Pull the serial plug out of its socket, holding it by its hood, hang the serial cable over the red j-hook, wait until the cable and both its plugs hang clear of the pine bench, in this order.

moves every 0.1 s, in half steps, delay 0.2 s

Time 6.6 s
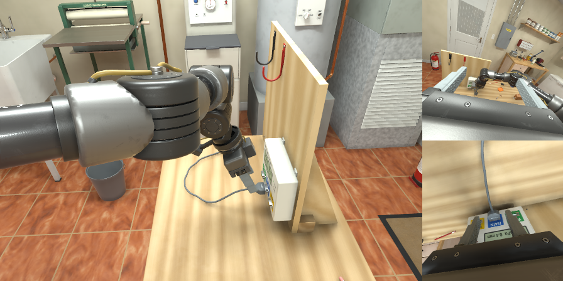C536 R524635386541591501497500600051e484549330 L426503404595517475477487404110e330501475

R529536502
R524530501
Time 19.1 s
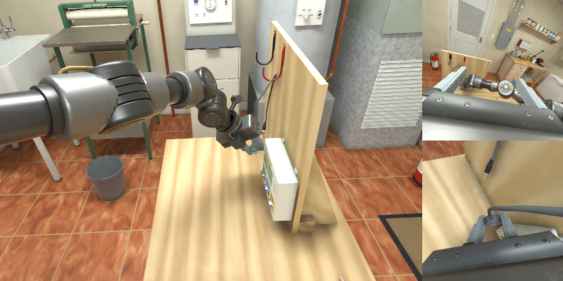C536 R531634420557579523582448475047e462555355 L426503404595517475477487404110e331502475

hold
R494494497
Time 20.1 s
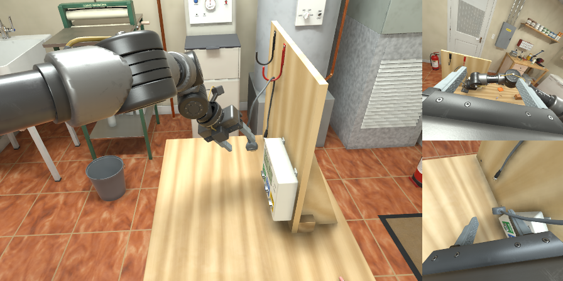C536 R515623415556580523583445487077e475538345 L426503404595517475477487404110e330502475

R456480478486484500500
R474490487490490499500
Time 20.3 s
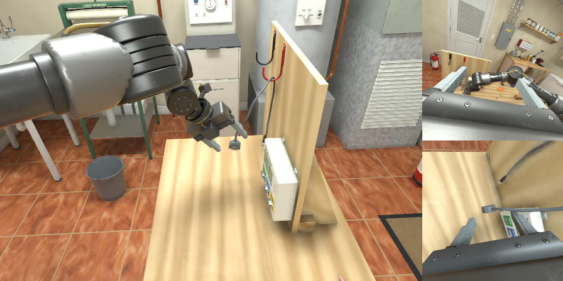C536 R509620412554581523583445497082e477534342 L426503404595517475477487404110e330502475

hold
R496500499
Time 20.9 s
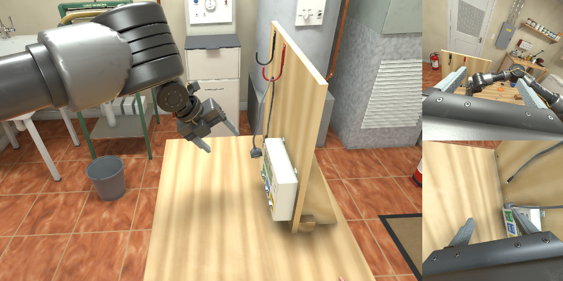C536 R506619410554582522583445503082e477532342 L426503404595517475477487404110e331502475

hold
hold
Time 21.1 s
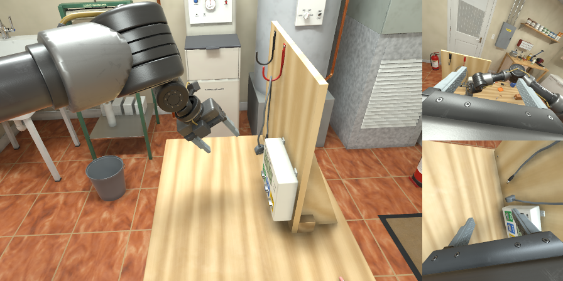C536 R506619410554582522583445503082e477532342 L426503404595517475477487404110e331502475

hold
hold
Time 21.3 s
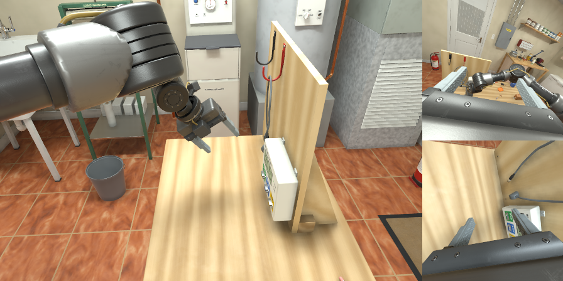C536 R506619410554582522583445503082e477532342 L426503404595517475477487404110e331502475

hold
hold
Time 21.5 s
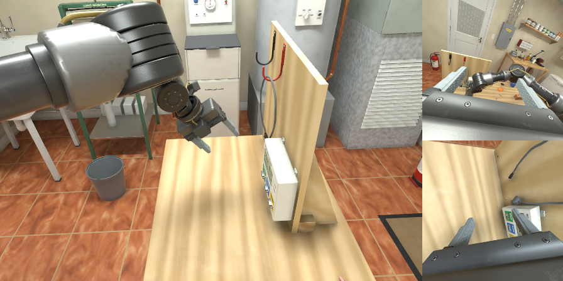C536 R506619410553582522583445503082e477532342 L426503404595517475477487404110e331502475

hold
hold
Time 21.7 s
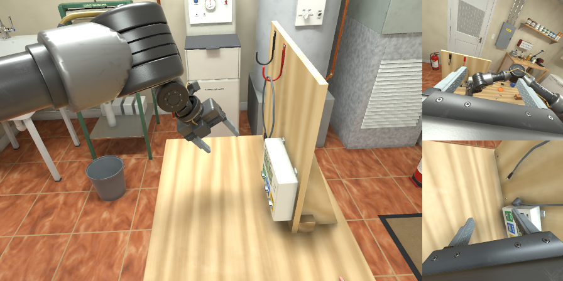C536 R506619410554582522583445503082e477532342 L426503404595517475477487404110e331502475

hold
hold
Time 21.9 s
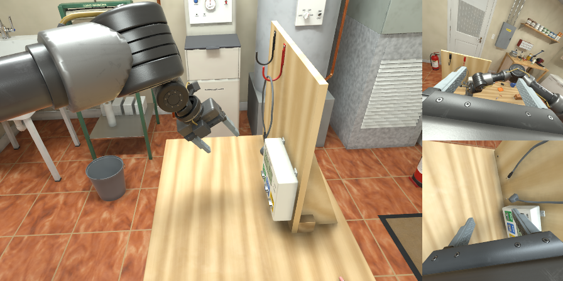C536 R506619410553582522583445503082e477532342 L426503404595517475477487404110e331502475

hold
hold
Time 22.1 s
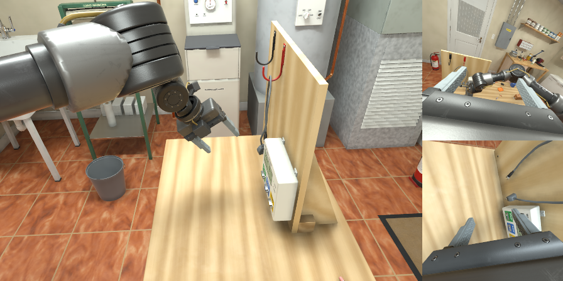C536 R506619410553582522583445503082e477532342 L426503404595517475477487404110e331502475

hold
hold
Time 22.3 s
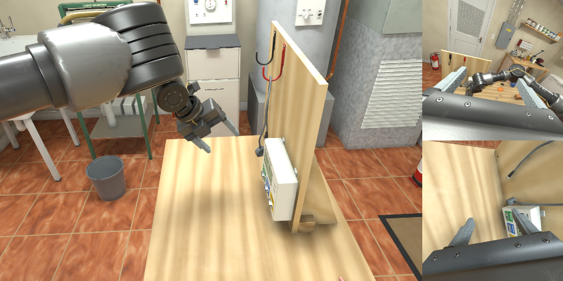C536 R506619410553582522583445503082e477532342 L426503404595517475477487404110e331502475

hold
hold
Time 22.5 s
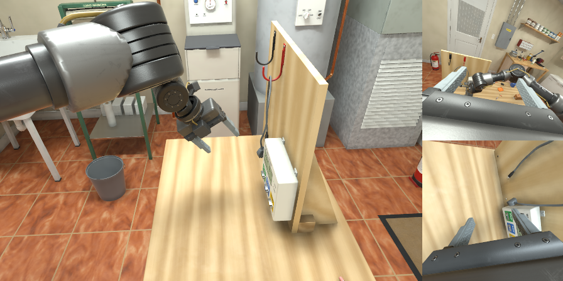C536 R506619410554582522583445503082e477532342 L426503404595517475477487404110e331502475

hold
hold
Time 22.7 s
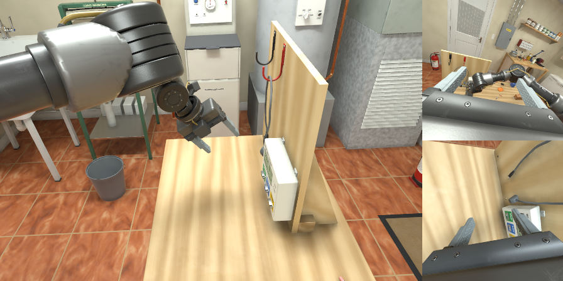C536 R506619410554582522583445503082e477532342 L426503404595517475477487404110e331502475

hold
hold
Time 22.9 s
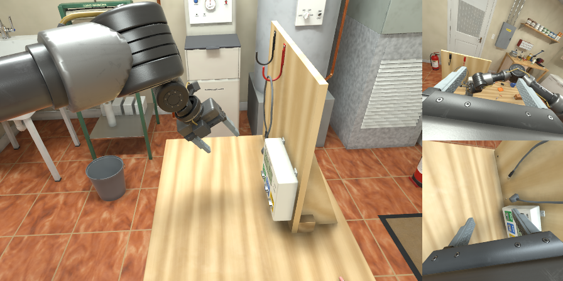C536 R506619410554582522583445503082e477532342 L426503404595517475477487404110e331502475

hold
hold
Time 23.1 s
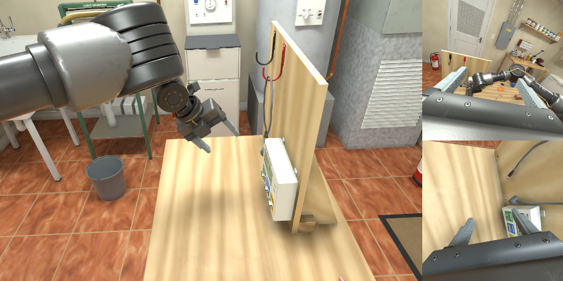C536 R506619410554582522583445503082e477532342 L426503404595517475477487404110e331502475

hold
hold
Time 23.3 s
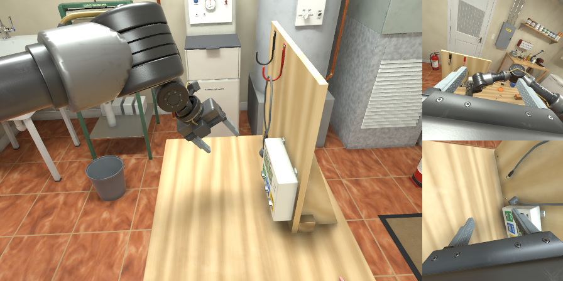C536 R506619410554582522583445503082e477532342 L426503404595517475477487404110e331502475

hold
hold
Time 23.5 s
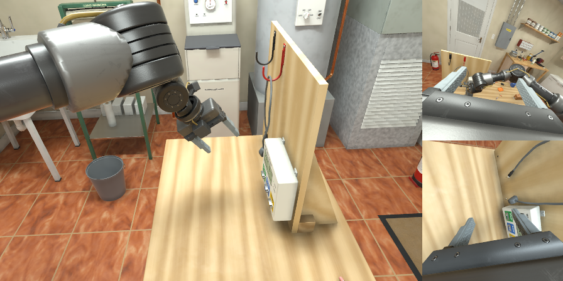C536 R506619410554582522583445503082e477532342 L426503404595517475477487404110e331502475

hold
hold
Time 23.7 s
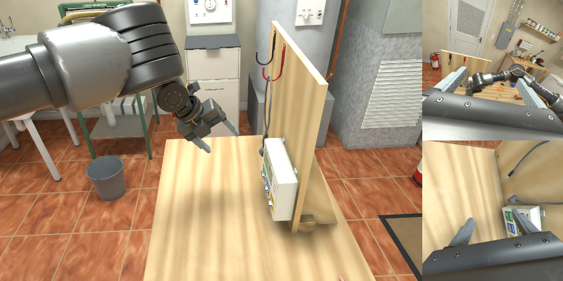C536 R506619410554582522583445503082e477532342 L426503404595517475477487404110e331502475

hold
hold
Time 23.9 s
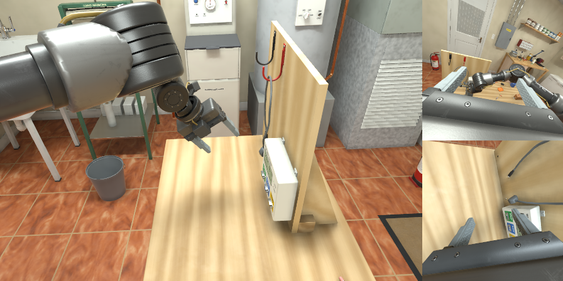C536 R506619410554582522583445503082e477532342 L426503404595517475477487404110e331502475

hold
hold
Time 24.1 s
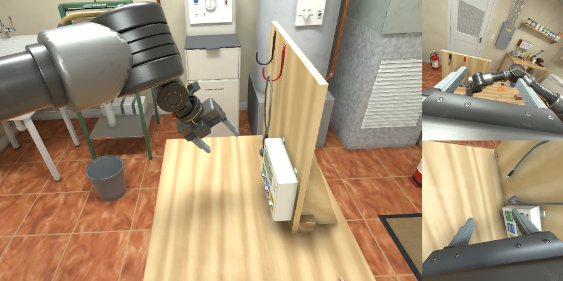C536 R506619410554582522583445503082e477532342 L426503404595517475477487404110e331502475

hold
hold
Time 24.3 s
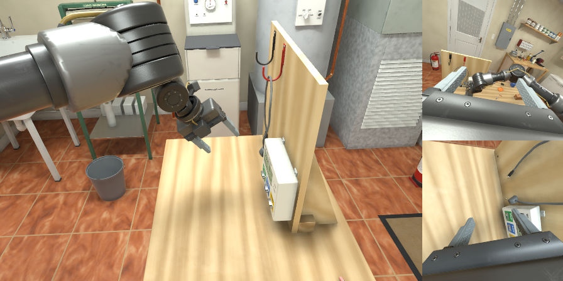C536 R506619410554582522583445503082e477532342 L426503404595517475477487404110e331502475

hold
hold
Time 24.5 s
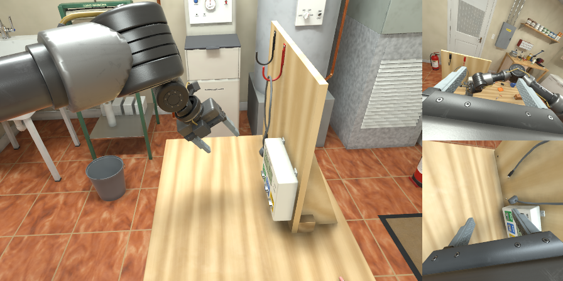C536 R506619410554582522583445503082e477532342 L426503404595517475477487404110e331502475

hold
hold
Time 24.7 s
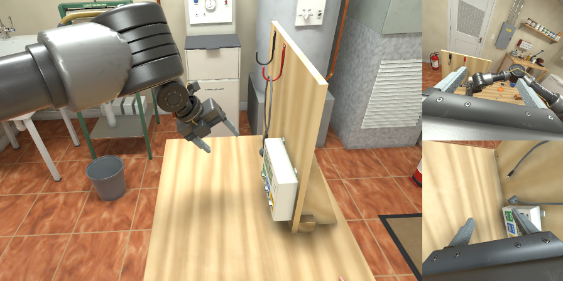C536 R506619410554582522583445503082e477532342 L426503404595517475477487404110e331502475

hold
hold
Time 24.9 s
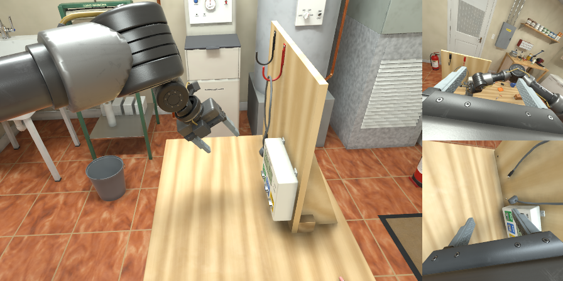C536 R506619410554582522583445503082e477532342 L426503404595517475477487404110e331502475

hold
hold
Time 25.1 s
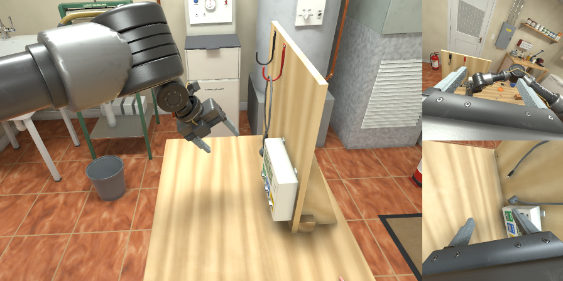C536 R506619410554582522583445503082e477532342 L426503404595517475477487404110e331502475

hold
hold
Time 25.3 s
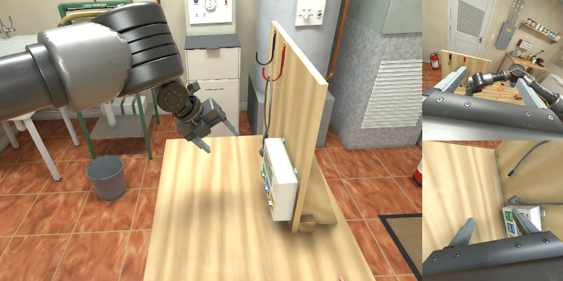C536 R506619410554582522583445503082e477532342 L426503404595517475477487404110e331502475

hold
hold
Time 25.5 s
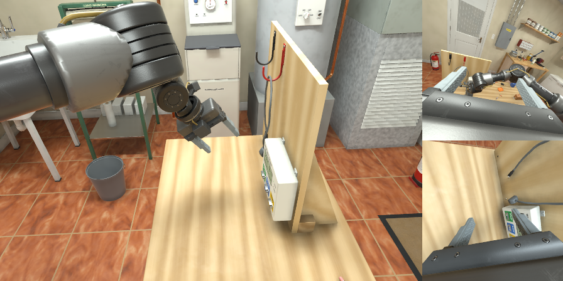C536 R506619410554582522583445503082e477532342 L426503404595517475477487404110e331502475

hold
hold
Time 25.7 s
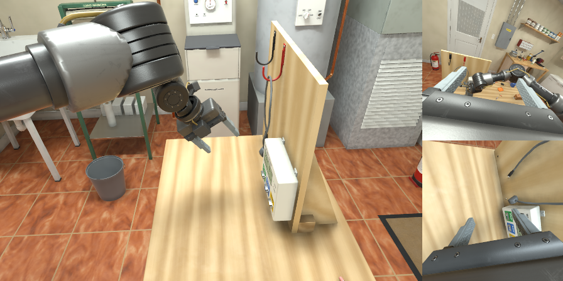C536 R506619410554582522583445503082e477532342 L426503404595517475477487404110e331502475

hold
hold
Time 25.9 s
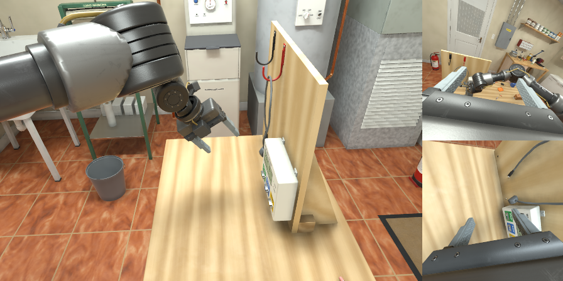C536 R506619410554582522583445503082e477532342 L426503404595517475477487404110e331502475

hold
hold
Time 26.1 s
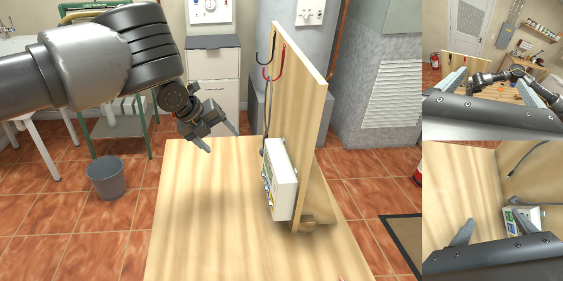C536 R506619410554582522583445503082e477532342 L426503404595517475477487404110e331502475

hold
hold
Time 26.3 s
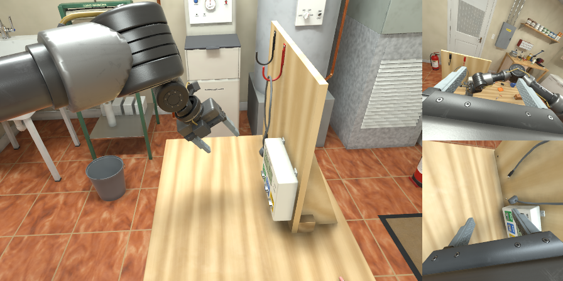C536 R506619410554582522583445503082e477532342 L426503404595517475477487404110e331502475

done
